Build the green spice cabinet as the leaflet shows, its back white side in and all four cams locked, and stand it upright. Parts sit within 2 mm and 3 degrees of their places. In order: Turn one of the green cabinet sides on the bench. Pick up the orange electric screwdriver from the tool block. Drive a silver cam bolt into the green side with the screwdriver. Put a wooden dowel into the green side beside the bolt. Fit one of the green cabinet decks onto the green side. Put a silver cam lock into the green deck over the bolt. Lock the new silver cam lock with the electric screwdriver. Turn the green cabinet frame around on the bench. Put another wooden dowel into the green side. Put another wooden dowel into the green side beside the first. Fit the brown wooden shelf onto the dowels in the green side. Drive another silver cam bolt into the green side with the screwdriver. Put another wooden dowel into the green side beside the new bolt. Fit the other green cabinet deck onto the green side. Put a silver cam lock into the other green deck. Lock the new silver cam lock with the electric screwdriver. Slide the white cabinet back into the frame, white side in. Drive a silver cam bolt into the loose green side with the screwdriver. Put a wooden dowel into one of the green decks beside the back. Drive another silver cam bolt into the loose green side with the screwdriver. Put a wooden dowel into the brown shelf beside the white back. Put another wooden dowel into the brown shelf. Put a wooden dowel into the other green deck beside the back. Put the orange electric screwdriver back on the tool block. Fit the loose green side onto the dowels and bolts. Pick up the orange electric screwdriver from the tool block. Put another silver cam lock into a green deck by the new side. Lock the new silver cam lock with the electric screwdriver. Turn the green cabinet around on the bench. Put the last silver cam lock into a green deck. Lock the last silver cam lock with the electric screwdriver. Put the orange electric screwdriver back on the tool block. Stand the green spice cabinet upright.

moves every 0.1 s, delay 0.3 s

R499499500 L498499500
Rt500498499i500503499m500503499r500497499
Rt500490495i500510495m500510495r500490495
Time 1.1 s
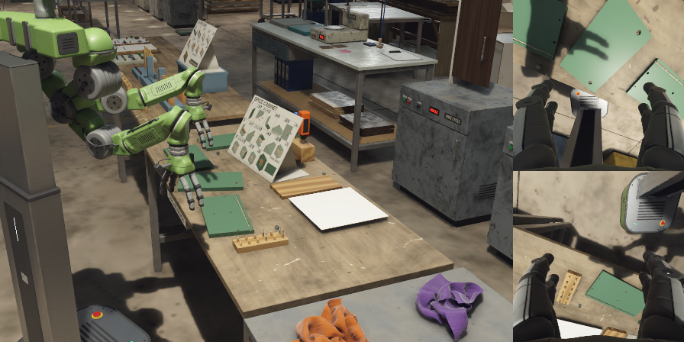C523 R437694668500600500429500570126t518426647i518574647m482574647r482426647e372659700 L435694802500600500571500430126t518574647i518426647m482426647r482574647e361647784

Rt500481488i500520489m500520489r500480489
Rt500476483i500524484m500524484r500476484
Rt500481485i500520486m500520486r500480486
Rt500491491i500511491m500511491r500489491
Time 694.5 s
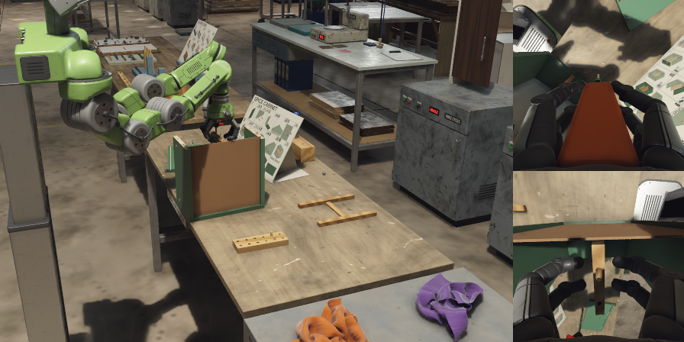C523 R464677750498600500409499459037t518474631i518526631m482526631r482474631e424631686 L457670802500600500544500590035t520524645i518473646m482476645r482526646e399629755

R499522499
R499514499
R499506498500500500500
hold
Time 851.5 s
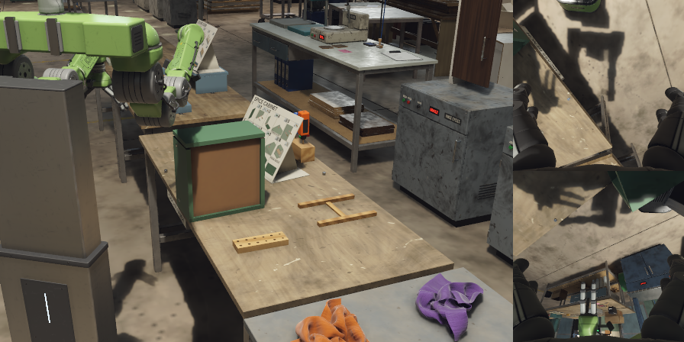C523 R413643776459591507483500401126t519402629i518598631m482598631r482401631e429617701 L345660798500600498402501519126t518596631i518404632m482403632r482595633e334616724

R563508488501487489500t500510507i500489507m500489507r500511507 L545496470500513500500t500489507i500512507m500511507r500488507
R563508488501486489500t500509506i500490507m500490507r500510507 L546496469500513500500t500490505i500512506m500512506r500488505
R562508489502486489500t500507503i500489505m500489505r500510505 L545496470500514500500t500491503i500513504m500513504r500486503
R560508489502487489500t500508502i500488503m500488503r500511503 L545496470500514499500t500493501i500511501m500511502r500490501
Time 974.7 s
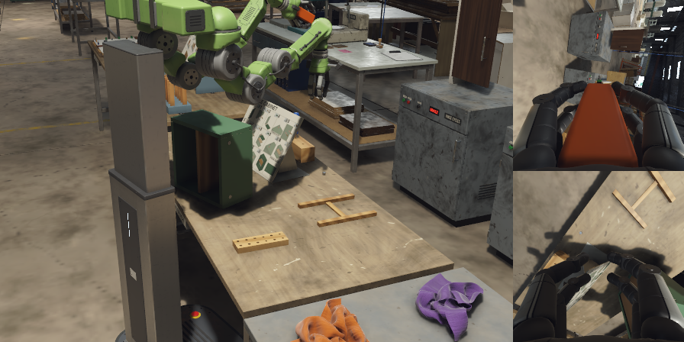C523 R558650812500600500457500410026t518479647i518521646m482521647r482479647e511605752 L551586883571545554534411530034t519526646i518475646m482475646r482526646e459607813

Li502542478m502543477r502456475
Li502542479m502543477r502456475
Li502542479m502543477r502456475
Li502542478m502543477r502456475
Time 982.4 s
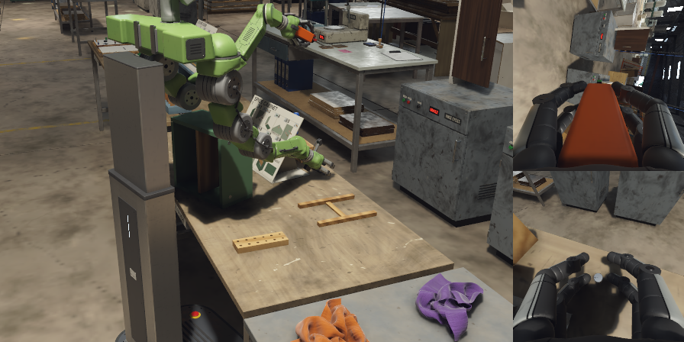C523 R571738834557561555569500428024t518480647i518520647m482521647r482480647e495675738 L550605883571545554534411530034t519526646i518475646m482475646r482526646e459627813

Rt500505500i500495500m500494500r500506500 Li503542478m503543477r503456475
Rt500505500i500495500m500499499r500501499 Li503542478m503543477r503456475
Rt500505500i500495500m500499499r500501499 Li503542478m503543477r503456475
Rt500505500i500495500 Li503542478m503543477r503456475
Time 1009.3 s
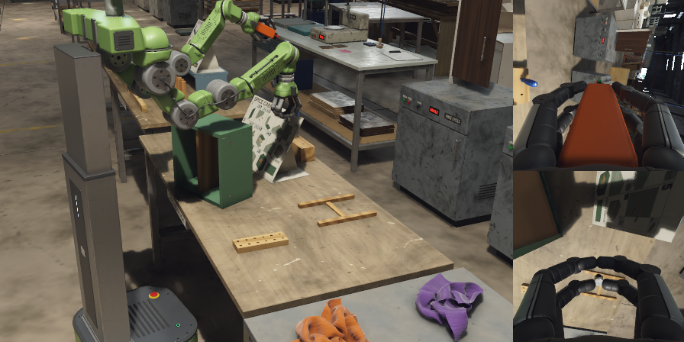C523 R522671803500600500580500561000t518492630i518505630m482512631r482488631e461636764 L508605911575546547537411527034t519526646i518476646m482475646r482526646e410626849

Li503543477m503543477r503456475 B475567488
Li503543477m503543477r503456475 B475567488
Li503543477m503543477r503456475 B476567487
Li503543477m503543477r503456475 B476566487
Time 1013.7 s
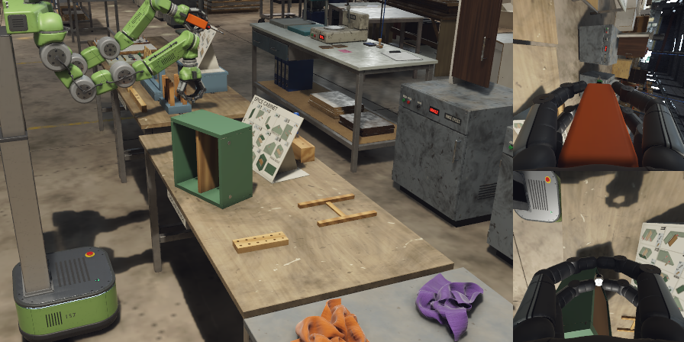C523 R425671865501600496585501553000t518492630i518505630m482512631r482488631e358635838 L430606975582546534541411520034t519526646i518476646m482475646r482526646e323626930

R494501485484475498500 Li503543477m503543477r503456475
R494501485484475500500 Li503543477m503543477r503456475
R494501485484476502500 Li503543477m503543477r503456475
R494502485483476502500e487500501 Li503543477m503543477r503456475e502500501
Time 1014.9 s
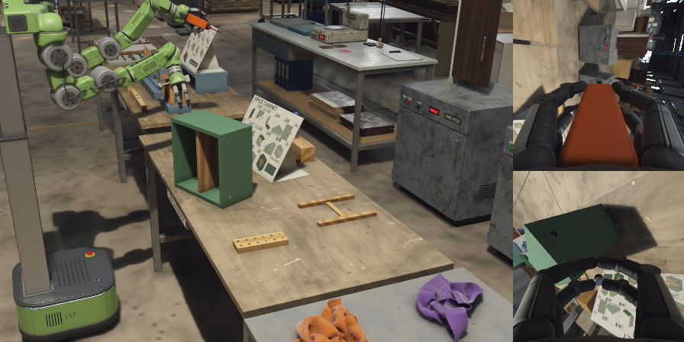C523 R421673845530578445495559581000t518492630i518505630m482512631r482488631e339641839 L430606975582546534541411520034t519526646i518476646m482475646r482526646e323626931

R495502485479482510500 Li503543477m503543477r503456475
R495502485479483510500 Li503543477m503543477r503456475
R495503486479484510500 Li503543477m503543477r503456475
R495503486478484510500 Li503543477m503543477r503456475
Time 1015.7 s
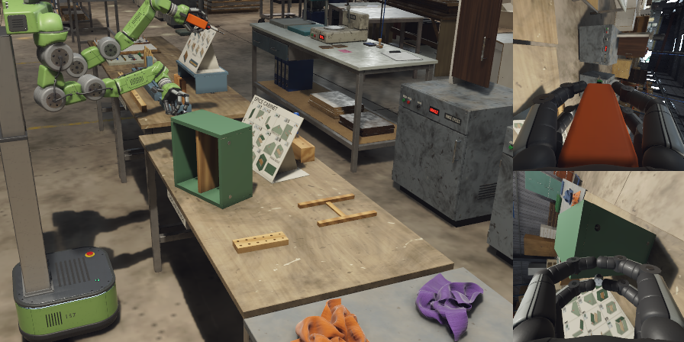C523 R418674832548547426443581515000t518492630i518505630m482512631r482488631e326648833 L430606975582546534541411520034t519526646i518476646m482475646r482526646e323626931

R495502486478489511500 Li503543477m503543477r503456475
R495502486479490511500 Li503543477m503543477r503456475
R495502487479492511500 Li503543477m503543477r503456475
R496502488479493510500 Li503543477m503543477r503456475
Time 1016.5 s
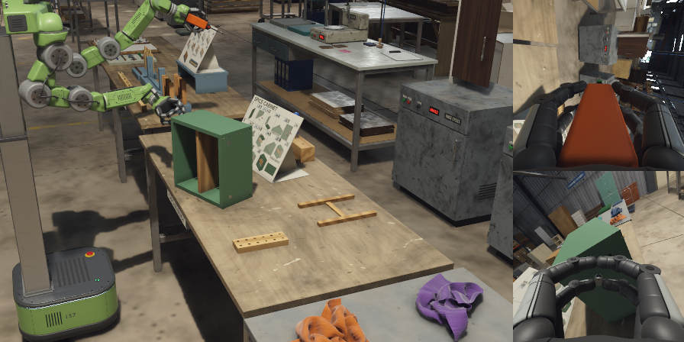C523 R415675821562515423426542448000t518492630i518505630m482512631r482488631e314657824 L430606975582546534541411520034t519526646i518476646m482475646r482526646e323626931

R496502490483496508500 Li503543477m503543477r503456475
R496501491484496507500 Li503543477m503543477r503456475
R497500493488496505500 Li503543477m503543477r503456475
R497500495492498503500 Li503543477m503543477r503456475
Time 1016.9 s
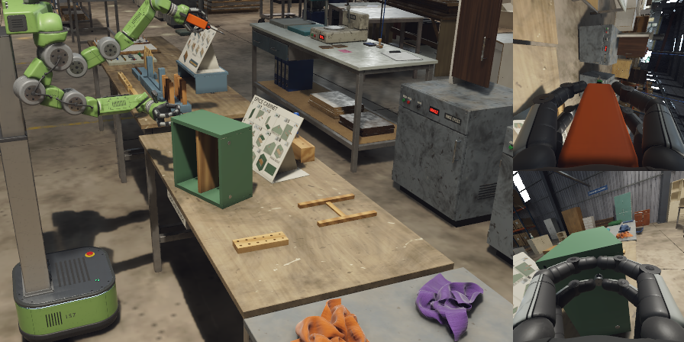C523 R414676816568503426427515434000t518492630i518505630m482512631r482488631e309659820 L430605975582546534541411520034t519526646i518476646m482475646r482526646e323626931

R498500497496499502500 Li503543477m503543477r503456475
Li503543477m503543477r503456475
Li503543477m503543477r503456475
Li503543477m503543477r503456475
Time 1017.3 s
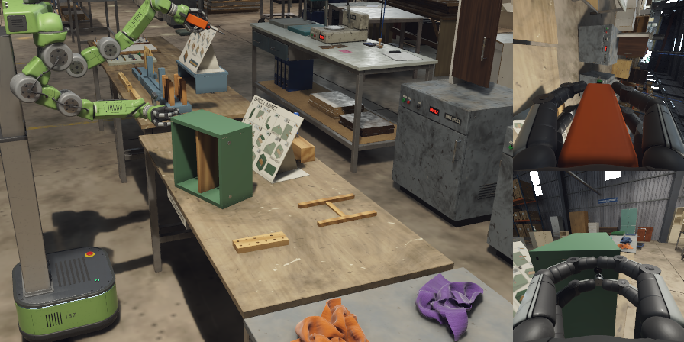C523 R413676814571496429429499429000t518492630i518505630m482512631r482488631e306660817 L430606975582546534541411520034t519526646i518476646m482475646r482526646e323626931

Li503543477m503543477r503456475
Li503543477m503543477r503456475
Li503543477m503543477r503456475
Li503543477m503543477r503456475
Li503543477m503543477r503456475
Li503543477m503543477r503456475
Li503543477m503543477r503456475
Li503543477m503543477r503456475
R501498497e502503501 Li503543477m503543477r503456475
R504498494501501501500 Li503543477m503543477r503456475
R506498492502501501500 Li503543477m503543477r503456475
R507497492502500501500 Li503543477m503543477r503456475
R505498495 Li503543477m503543477r503456475
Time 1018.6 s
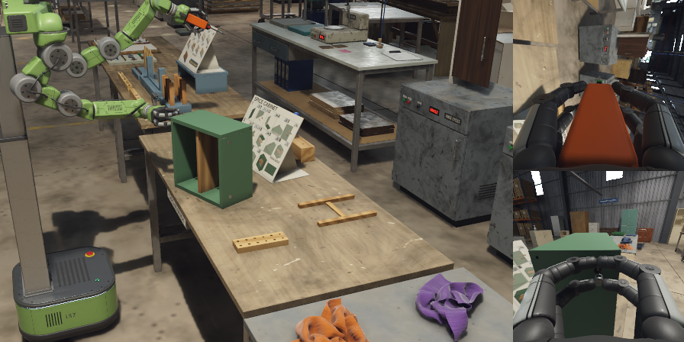C523 R413676814571497430430498429000t518492630i518505630m482512631r482488631e305660817 L430606975582546534541411520034t519526646i518476646m482475646r482526646e323627931

Li503543477m503543477r503456475
Li503543477m503543477r503456475
Li503543477m503543477r503456475
Li503543477m503543477r503456475
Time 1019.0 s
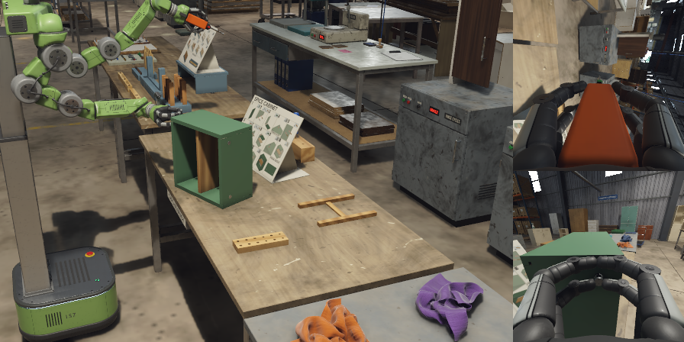C523 R417675811570499429429499430000t518492630i518505630m482512631r482488631e307661817 L430606975582546534541411520034t519526646i518476646m482475646r482526646e323627931

Li503543477m503543477r503456475
Li503543477m503543477r503456475
Li503543477m503543477r503456475
Li503543477m503543477r503456475
Li503543477m503543477r503456475
Li503543477m503543477r503456475
Li503543477m503543477r503456475
Li503543477m503543477r503456475
R499500498 Li503543477m503543477r503456475
R500501498 Li503543477m503543477r503456475
R500501498 Li503543477m503543477r503456475
R501500498 Li503543477m503543477r503456475
R501500497 Li503543477m503543477r503456475
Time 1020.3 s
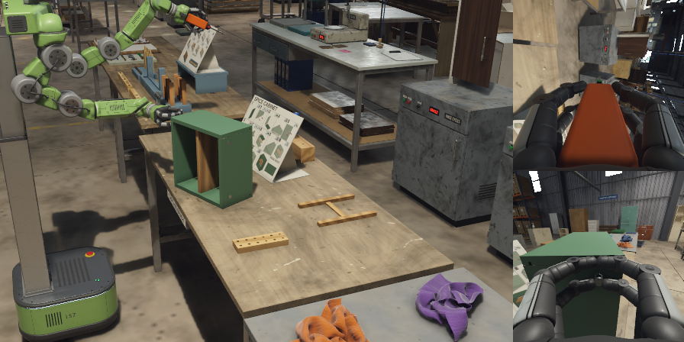C523 R417675811571499429429499429000t518492630i518505630m482512631r482488631e307661817 L430606975582546534541411520034t519526646i518476646m482475646r482526646e323627931

Li503543477m503543477r503456475
R501500497 Li503543477m503543477r503456475
R502499495 Li503543477m503543477r503456475
R503500494 Li503543477m503543477r503456475
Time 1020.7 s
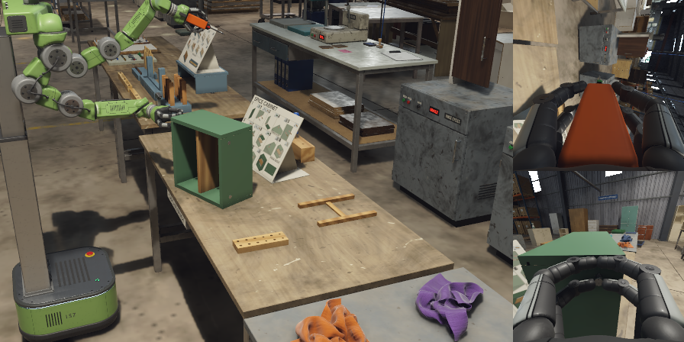C523 R417676810571499429429499430000t518492630i518505630m482512631r482488631e307661817 L429605975582546534541411520034t519526646i518476646m482475646r482526646e323627931

R502500496 Li503543477m503543477r503456475
Li503543477m503543477r503456475
Li503543477m503543477r503456475
Li503543477m503543477r503456475
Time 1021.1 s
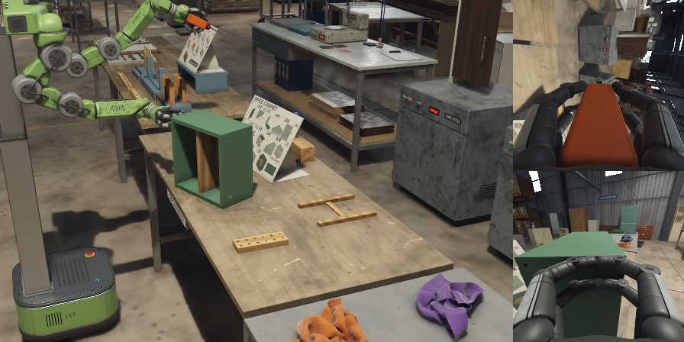C523 R419676809571499429429499429000t518492630i518505630m482512631r482488631e307661817 L430606975582546534541411520034t519526646i518476646m482475646r482526646e323627931

Li503543477m503543477r503456475
Li503543477m503543477r503456475
Li503543477m503543477r503456475
Li503543477m503543477r503456475
Li503543477m503543477r503456475
Li503543477m503543477r503456475
Li503543477m503543477r503456475
Li503543477m503543477r503456475
Li503543477m503543477r503456475
Li503543477m503543477r503456475
Rt500499499i500501499m500498498r500502498 Li503543477m503543477r503456475
Rt500493500i500508500m500503499r500497499 Li503543477m503543477r503456475
R499499499t500488501i500515501m500507500r500493500 Li503543477m503543477r503456475
Rt500489501i500514501m500508501 Li503543477m503543477r503456475
Rt500494500r500495501 Li503543477m503543477r503456475
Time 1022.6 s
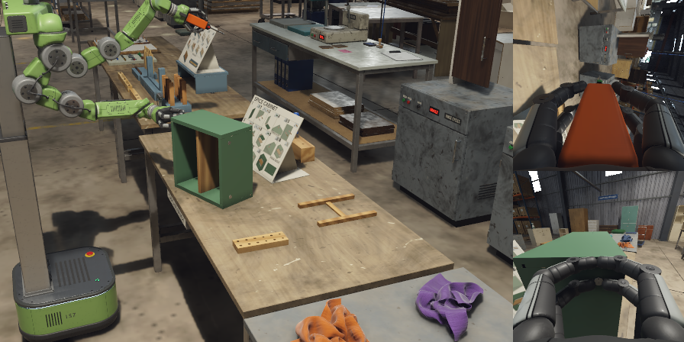C523 R419676809571499429429499429000t518491630i518506630m482512630r482488631e307661817 L430606975582546534541411520034t519526646i518476646m482475646r482526646e323627931

Rm500503500 Li503543477m503543477r503456475
Li503543477m503543477r503456475
Rr500499500 Li503543477m503543477r503456475
R497499501t500501500 Li503543477m503543477r503456475
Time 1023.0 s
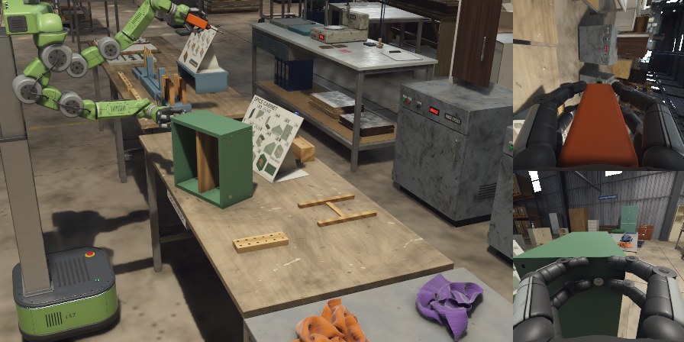C523 R419676809571499429429499429024t518480631i518520631m482519631r482481631e307661817 L430606975582546534541411520034t519526646i518476646m482475646r482526646e323627931

R494499504 Li503543477m503543477r503456475
R490498507 Li503543477m503543477r503456475
R487496510i500499500 Li503543477m503543477r503456475
R488496511 Li503543477m503543477r503456475
R491498508 Li503543477m503543477r503456475
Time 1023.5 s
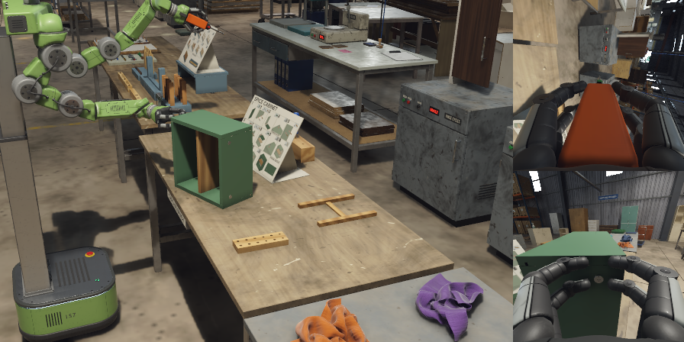C523 R417676810571499429429498429025t518480631i518521631m482520630r482480631e307661817 L430606975582546534541411520034t519526646i518476646m482475646r482526646e323627931

R495499503 Li503543477m503543477r503456475
R497499500 Li503543477m503543477r503456475
Li503543477m503543477r503456475
Re501515501 Li503543477m503543477r503456475
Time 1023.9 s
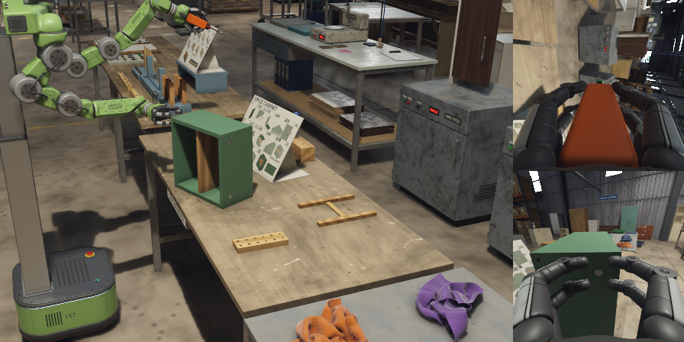C523 R413675814571499429429499429024t518480631i518520631m482520630r482480631e305661817 L429606975582546534541411520034t519526646i518476646m482475646r482526646e323627931

Re501515501 Li503543477m503543477r503456475
Re501514501 Li503543477m503543477r503456475
Re501513501 Li503543477m503543477r503456475
Re501513501 Li503543477m503543477r503456475
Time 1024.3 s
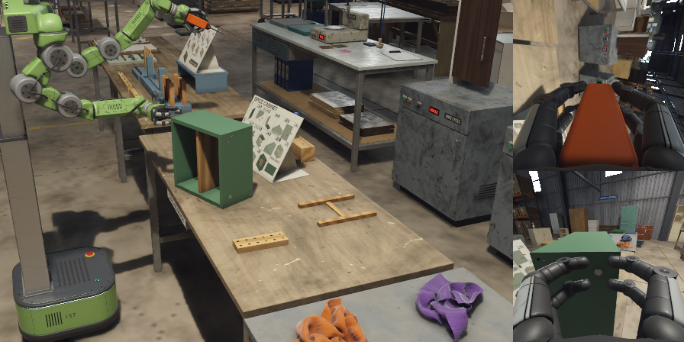C523 R413675814570499429429498430024t518480631i518520631m482520630r482480631e305661817 L430606975582546534541411520034t519526646i518476646m482475646r482526646e323627931

Re501513501 Li503543477m503543477r503456475
Re501512501 Li503543477m503543477r503456475
Re501512501 Li503543477m503543477r503456475
Re501512501 Li503543477m503543477r503456475
Re501512501 Li503543477m503543477r503456475
Re501512501 Li503543477m503543477r503456475
Re501512501 Li503543477m503543477r503456475
Re501512501 Li503543477m503543477r503456475
Re501512501 Li503543477m503543477r503456475
Rt500499500i500501500m500501500r500499500e501512501 Li503543477m503543477r503456475
R500498502503501500500t500493500i500507500m500506500r500493500 Li503543477m503543477r503456475
R501496506506502500500t500487502i500512500m500512500r500488500 Li503543477m503543477r503456475
R503493514511503501500t500486505i500515505m500514505r500486505 Li503543477m503543477r503456475
R505489522517504502500 Li503543477m503543477r503456475
R507486528523505502500m500506504r500494504 Li503543477m503543477r503456475
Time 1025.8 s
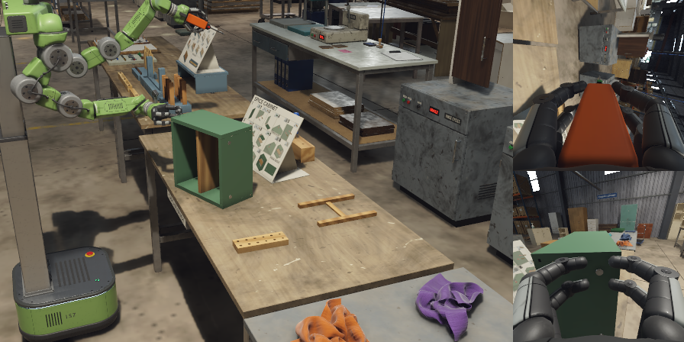C523 R414674815570501428428501430031t518476631i518523631m482523631r482477631e306661817 L430605975582546534541411520034t519526646i518476646m482475646r482526646e323627931

R509484532526505501500 Li503543477m503543477r503456475
R509483534527506502500 Li503543477m503543477r503456475
R509482534528506502500 Li503543477m503543477r503456475
R509482535529506502500 Li503543477m503543477r503456475
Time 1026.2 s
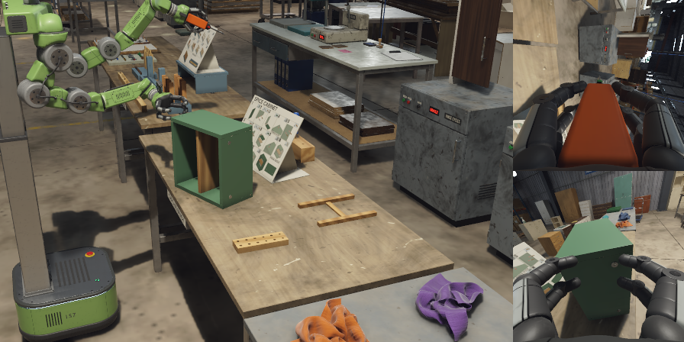C523 R416670825565523427424518438056t518464636i518536636m482535635r482465636e313659823 L430606975582546534541411520034t519526646i518476646m482475646r482526646e323627931

R509482535530506502500 Li503543477m503543477r503456475
R510482534530506502500 Li503543477m503543477r503456475
R510483533529506502500 Li503543477m503543477r503456475
R510483533529506502500 Li503543477m503543477r503456475
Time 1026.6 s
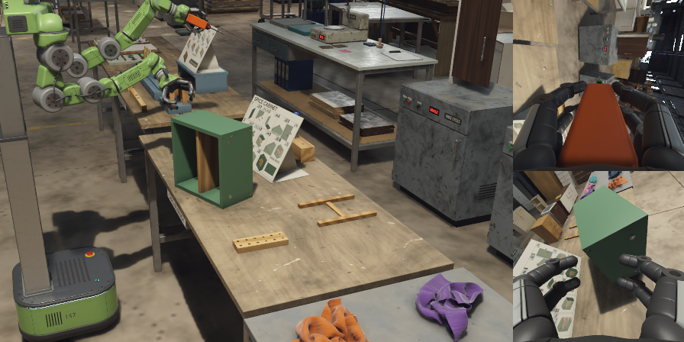C523 R421664842557554438418539458056t518464636i518536636m482536636r482464636e325651833 L430606975582546534541411520034t519526646i518476646m482475646r482526646e323627931

R509483533530506502500 Li503543477m503543477r503456475
R509483532529506501500 Li503543477m503543477r503456475
R509484531528506501500 Li503543477m503543477r503456475
R507487525523505501500 Li503543477m503543477r503456475
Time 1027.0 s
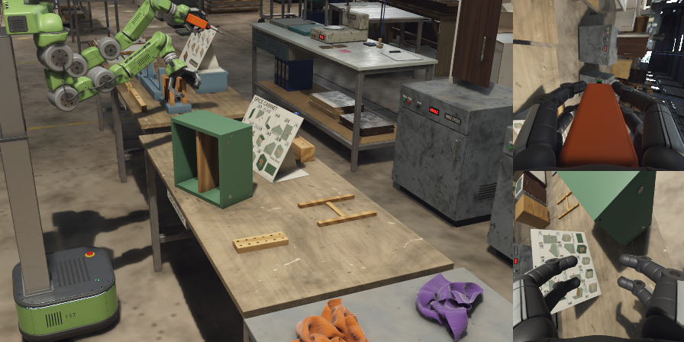C523 R426658858550578462414549486056t518464636i518536636m482536636r482464636e336641840 L430606975582546534541411520034t519526646i518476646m482475646r482526646e323627931

R505492515516503501500 Li503543477m503543477r503456475
R502497506508501500500 Li503543477m503543477r503456475
R499499500503500500500 Li503543477m503543477r503456475
Li503543477m503543477r503456475
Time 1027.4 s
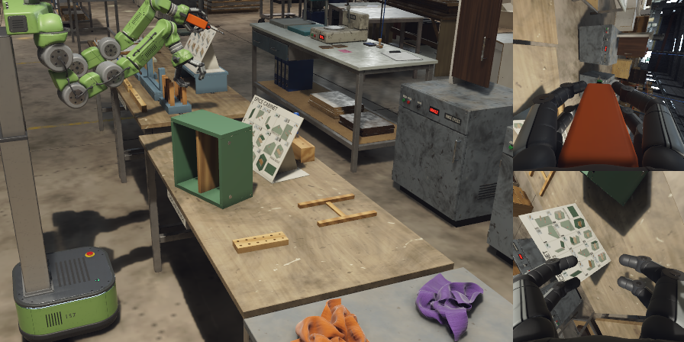C523 R429652872546588488413547512056t518464636i518536636m482536636r482464636e344636842 L430606975582546534541411520034t519526646i518476646m482475646r482526646e323627931

Li503543477m503543477r503456475
Li503543477m503543477r503456475
Li503543477m503543477r503456475
R499500499 Li503543477m503543477r503456475
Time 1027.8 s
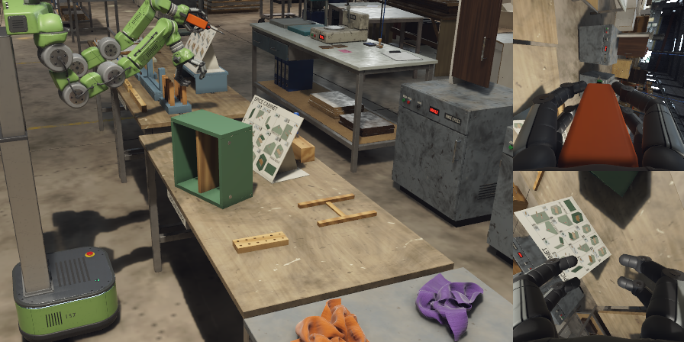C523 R430652873546589493413546514056t518464636i518536636m482536636r482464636e345637842 L430605975582546534541411520034t519526646i518476646m482475646r482526646e323627931

R500500499 Li503543477m503543477r503456475
Re508513505 Li503543477m503543477r503456475
Li503543477m503543477r503456475
R498499499 Li503543477m503543477r503456475
Re504507502 Li503543477m503543477r503456475
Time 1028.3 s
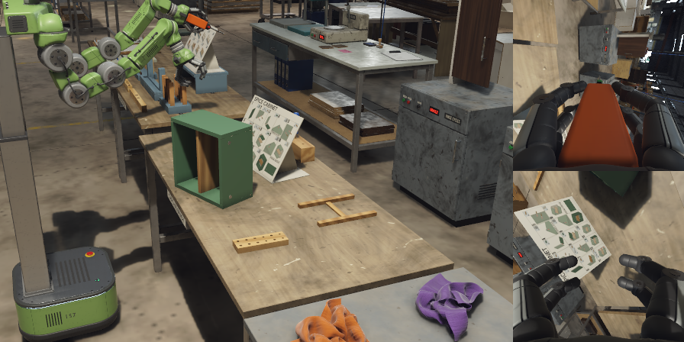C523 R430652873546589493413546514056t518464636i518536636m482536636r482464636e345637842 L430606975582546534541411520034t519526646i518476646m482475646r482526646e323627931

Li503543477m503543477r503456475
Li503543477m503543477r503456475
Li503543477m503543477r503456475 B500501499
Li503543477m503543477r503456475 B503503491
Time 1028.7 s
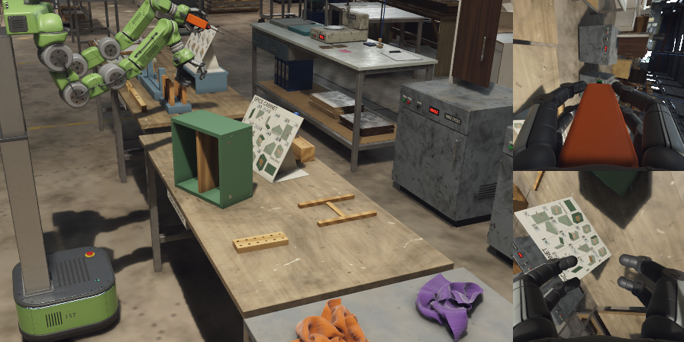C523 R430652873546589493413546514056t518464636i518536636m482536636r482464636e347639843 L430606975582546534541411520034t519526646i518476646m482475646r482526646e323627931

Li503543477m503543477r503456475 B507507479
Li503543477m503543477r503456475 B511512466
Li503543477m503543477r503456475 B514517455
Li503543477m503543477r503456475 B518521444
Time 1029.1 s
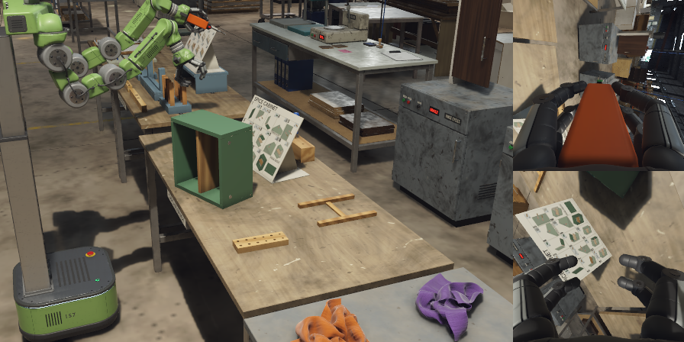C523 R430651870546588492413547516056t518464636i518536636m482536636r482464636e347639843 L432605973583545533541411519034t519526646i518476646m482475646r482526646e324627931

Li503543477m503543477r503456475 B521523436
Li503543477m503543477r503456475 B523525430
Li503543477m503543477r503456475 B524526427
Li503543477m503543477r503456475 B524526425
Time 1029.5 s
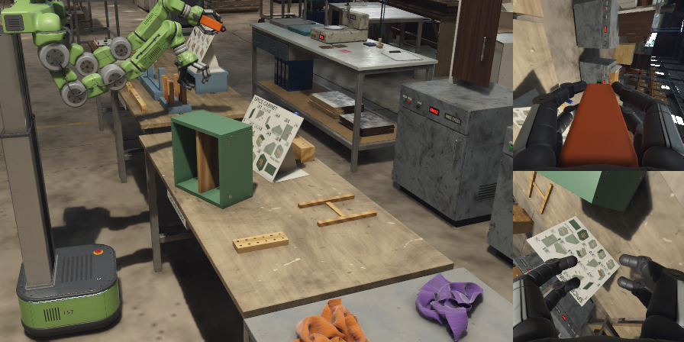C523 R436652855544589485416546528056t518464636i518536636m482536636r482464636e348639840 L452606956587546520544411513034t519526646i518476646m482475646r482526646e337627930

Li503543477m503543477r503456475 B524525427
Li503543477m503543477r503456475 B523524430
Li503543477m503543477r503456475 B521523436
Li503543477m503543477r503456475 B518520444
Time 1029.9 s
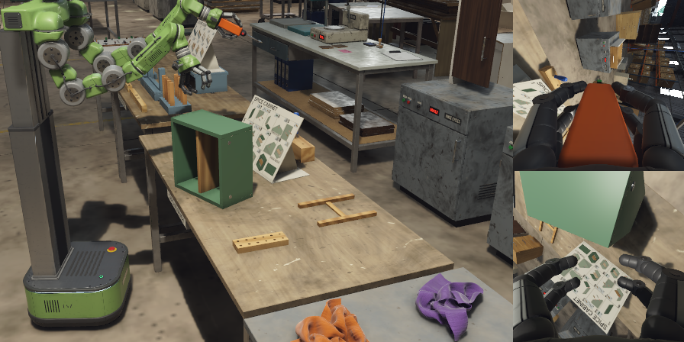C523 R438652831539589476425546546056t518464636i518536636m482536636r482464636e349639836 L477606926589546500546411503034t519526646i518476646m482475646r482526646e359627926

Li503543477m503543477r503456475 B515517454
Li503543477m503543477r503456475 B511512465
Li503543477m503543477r503456475 B507508477
Li503543477m503543477r503456475 B503503490
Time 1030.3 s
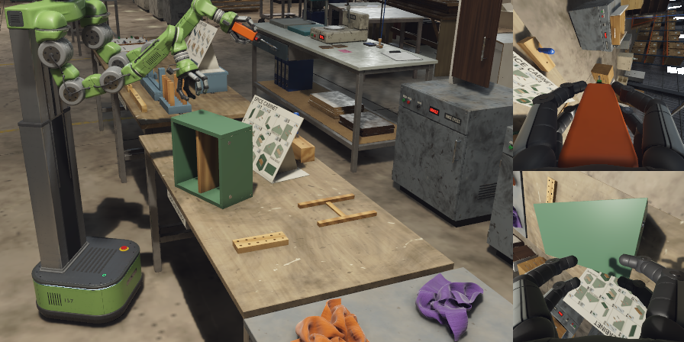C523 R436652810534589469435546560056t518464636i518536636m482536636r482464636e350639832 L492606897587546483546411495034t519526646i518476646m482475646r482526646e377627918

Li503543477m503543477r503456475
Li503543477m503543477r503456475
Li503543477m503543477r503456475
Li503543477m503543477r503456475
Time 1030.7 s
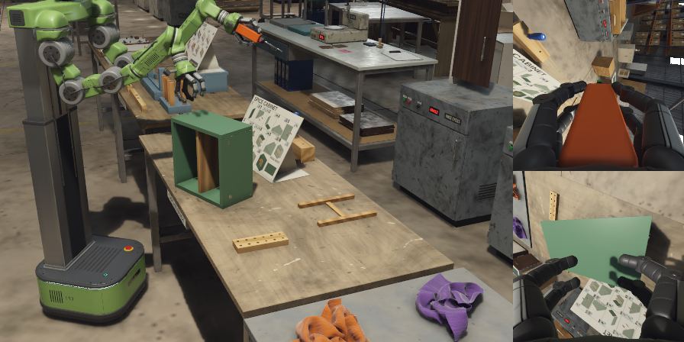C523 R435652804532589467438546563056t518464636i518536636m482536636r482464636e350639830 L496606887586546478545411492034t519526646i518476646m482475646r482526646e383627914

Li503543477m503543477r503456475
Li503543477m503543477r503456475
Li503543477m503543477r503456475
Li503543477m503543477r503456475
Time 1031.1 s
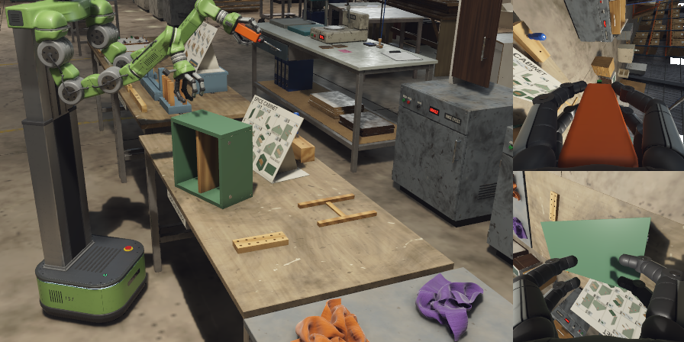C523 R434652804532589467438546563056t518464636i518536636m482536636r482464636e350639830 L495605887586546478545411492034t519526646i518476646m482475646r482526646e383627914

Li503543477m503543477r503456475
Li503543477m503543477r503456475
Li503543477m503543477r503456475
Li503543477m503543477r503456475
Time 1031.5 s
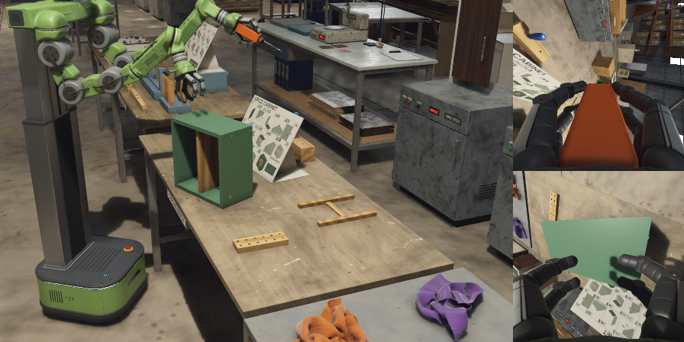C523 R434652804532589467438546563056t518464636i518536636m482536636r482464636e350639830 L495606887586546478545411492034t519526646i518476646m482475646r482526646e383627914

Li503543477m503543477r503456475
Li503543477m503543477r503456475
Li503543477m503543477r503456475
Li503543477m503543477r503456475
Li503543477m503543477r503456475
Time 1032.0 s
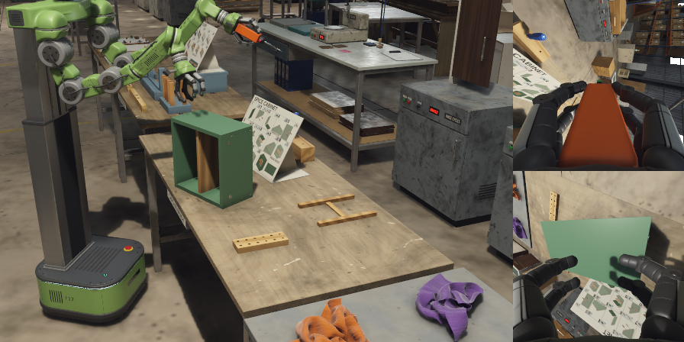C523 R435652804532589467438546563056t518464636i518536636m482536636r482464636e350639830 L495606887586546478545411492034t519526646i518476646m482475646r482526646e383627914

Li503543477m503543477r503456475
R499499502 L496500499501500500500i503543477m503543477r503456475
R500499506 L492503497502501498500i503543477m503543477r503456475
R499499507499499499500 L484508494504503496500i503543477m503543477r503456475
L474515491508505494500i503543477m503543477r503456475
R498498501 L467519487510507491500i503543477m503543477r503456475
